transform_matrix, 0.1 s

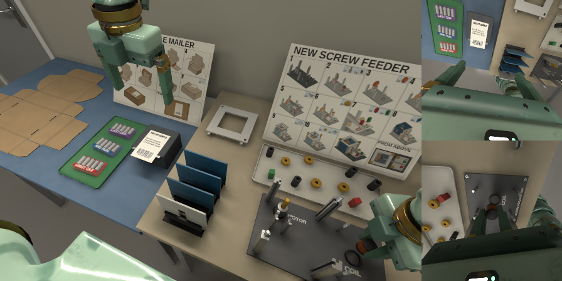R 354 -223 932, 0 0 -100, -96 -29 0, 25. L 393 293 1134, 0 0 -100, 0 -100 0, 110. Base. Camera 132 30 1383, 59 26 -76, 39 -92 0
right matrix: 0.288 -0.958 0.003 0.354 -0.958 -0.288 -0.001 -0.223 0.001 -0.003 -1.000 0.932; gripper: 0.025
left matrix: 1.000 0.001 0.000 0.393 0.001 -1.000 -0.001 0.293 0.000 0.001 -1.000 1.134; gripper: 0.110
base: 0.000 0.000 0.000

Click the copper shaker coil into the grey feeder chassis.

right matrix: 0.272 -0.962 -0.004 0.344 -0.962 -0.272 0.006 -0.226 -0.007 0.002 -1.000 0.905; gripper: 0.000
left matrix: 1.000 0.001 0.000 0.394 0.001 -1.000 0.000 0.293 0.000 0.000 -1.000 1.134
